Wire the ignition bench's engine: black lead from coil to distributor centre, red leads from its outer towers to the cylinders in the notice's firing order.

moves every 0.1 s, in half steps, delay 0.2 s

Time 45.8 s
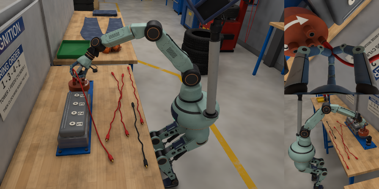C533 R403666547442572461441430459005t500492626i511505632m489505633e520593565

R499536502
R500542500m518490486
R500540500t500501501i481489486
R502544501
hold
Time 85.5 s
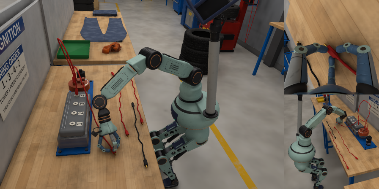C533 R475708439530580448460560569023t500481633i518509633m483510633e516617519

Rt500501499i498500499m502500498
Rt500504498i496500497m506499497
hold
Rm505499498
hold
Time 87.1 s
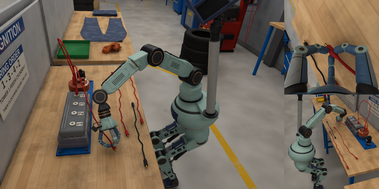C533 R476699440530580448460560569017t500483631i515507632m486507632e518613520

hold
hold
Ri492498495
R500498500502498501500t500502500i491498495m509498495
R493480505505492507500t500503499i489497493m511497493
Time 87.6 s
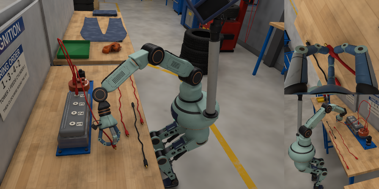C533 R476697440530580448460560569016t500484631i515507632m486507632e518612520

R485456508510482516500
R477430515518472525500
R473414519523468532500i489497492
R468402523528470539500t500501500i488497492
R465402526532474543500m512497493
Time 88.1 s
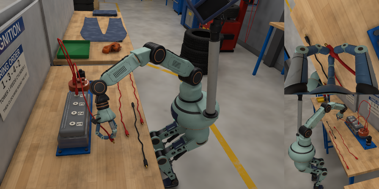C533 R472686443526588461442546567015t500485630i515507632m486507632e520610520

R459412531537480549500
R449424536539486553500
R441444542539488556500
R433462549541488557500
R425484555539482556500
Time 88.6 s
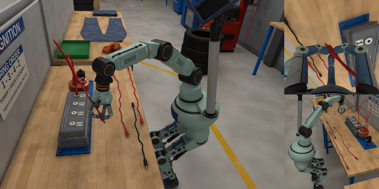C533 R459662452488599494420494560015t500485630i515507632m486507632e527604516

R418502557538476555500t500500501
R420512555534472547500
R422518552530470538500i487498491m512497492
R428522542522476526500
R436526530513484516500
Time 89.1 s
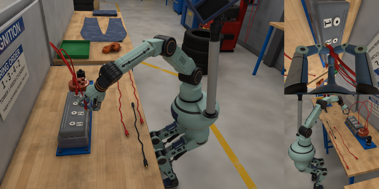C533 R437660468443580518427440532015t500485630i515506632m486507632e532598518

R445526522m513498492
R459520515
R475514508
R490506502
hold
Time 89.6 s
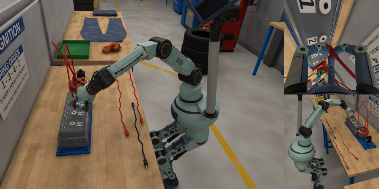C533 R422665475433572518430431520016t500485631i515507632m486507632e527602520

R500500500502500501500
hold
hold
hold
Rt500499500
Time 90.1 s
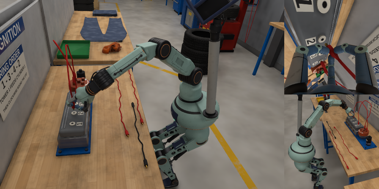C533 R421665475433572519431430519016t500485631i515507632m486507632e526603520

Rt500499501
hold
hold
hold
hold
hold
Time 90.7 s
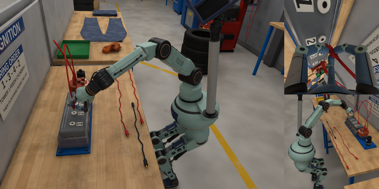C533 R421665475433572519431430519016t500484631i515507631m486507632e526603520

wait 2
R500508500497500497500
R498518499497500495500m513499492
R497520497497500495500
R498516496495500496500
R501508498497500497500
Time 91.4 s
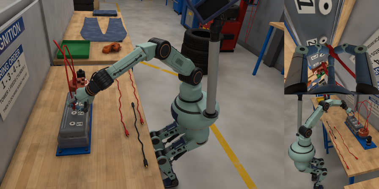C533 R421667475434573518430432520016t500484632i515507632m486507632e525604519

R502504501i487499491
hold
hold
hold
hold
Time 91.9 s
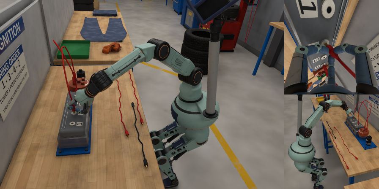C533 R421670474436575516428434522017t500484632i515507631m486507632e524604519

hold
hold
R495506506
R491510511
R494508508
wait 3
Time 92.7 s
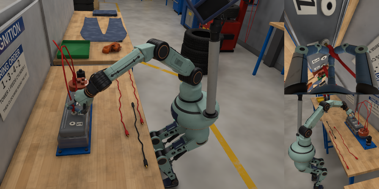C533 R420671476436575516428434522017t500484631i515508631m486507632e524605520

hold
R500506500
R501508498
R500512497
R500516497
R501518498
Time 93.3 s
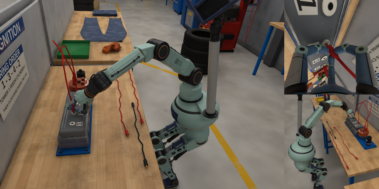C533 R420671476436575516428434522017t500484631i515508631m486508632e524605520

R500520500i487496492
R498520499
hold
Rm513497494
hold
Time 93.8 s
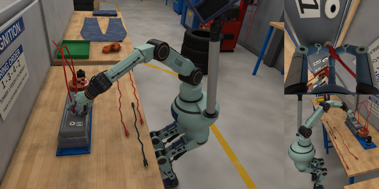C533 R421673475435575516429434522018t500484631i514510631m486510631e524605520

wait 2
R500510500i490496495m510497496
R499506502i496498499m504499499
R497504500t500499500i501500500m499500500
R498502499t500497500i502502500m497502500
R503498500t500496500i503503500
R510494498i502502500
R529488493
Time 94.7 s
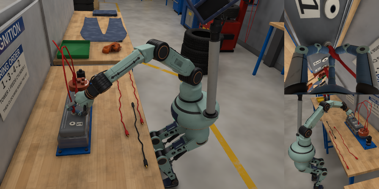C533 R421673475436575516428434522021t500483632i516510631m484510631e524605520

R551482488t500498500
R567470491505496497500i501499501m498500501
R574464499511492493500t500498501
R579472521523480485500i501500501m498500501
R583486544535470477500i501500501
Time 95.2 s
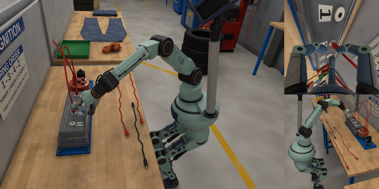C533 R431669473436575516427434520027t500479632i518512631m483511631e530598521

R586496556542462472500
R586500559544460469500
R585502563545458468500
R584502562544458466500
R582502561542456462500
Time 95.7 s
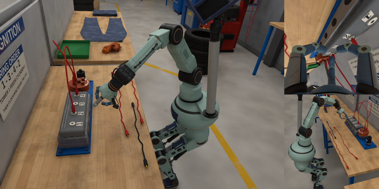C533 R454666485446580524416450478029t500477633i519511633m481511632e541585530

R578504560541456461500
R575508560539456462500
R569512558538456461500
R562514557537456458500
R556516557536456457500
